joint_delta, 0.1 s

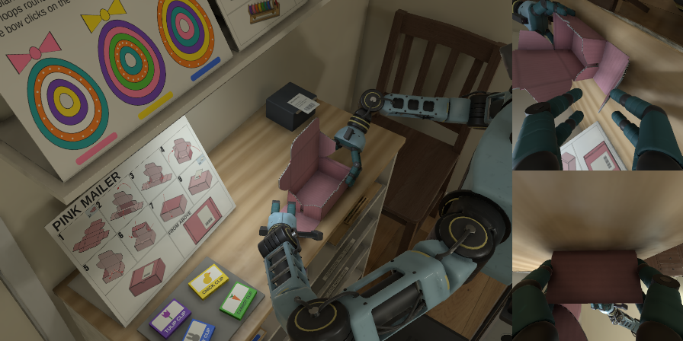R joints 24 39 -36 93 -85 68 19, 454 -81 35, -1 82 -58, -100 -1 0, 101, tips 18 -63 130, 19 54 133, -19 53 132, -19 -66 129. L joints 95 75 -127 120 -68 14 137, 452 169 78, 40 -67 -62, -32 53 -78, 36, tips 19 24 130, 19 -28 131, -19 -28 131, -19 29 131. Torso joints 702. Base. Camera 46 809 1066, 41 -54 -73, -80 -60 -1

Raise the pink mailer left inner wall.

R497498499499498495495485t499533504i502447494m502451495r501531506 L507466505513358498672502t501502501i500500500m500500500r500501500 B500500500
